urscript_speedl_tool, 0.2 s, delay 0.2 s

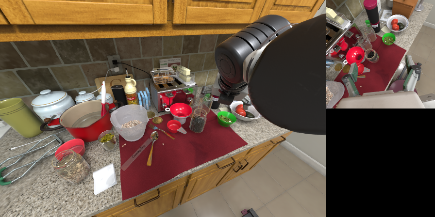R 217 226 338, 32 75 57, 87 0 -49, 126. Base. Head 23 38. Camera 1412, 0 61 79, 100 0 0

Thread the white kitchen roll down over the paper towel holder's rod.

speedl(in_tool([0.000, 0.000, 0.000, 0.00, 0.00, 0.00]), a=5)
rq_move(0)
set_base([-0.099, 0.116, 0.48])
set_head([0.00, 0.00])
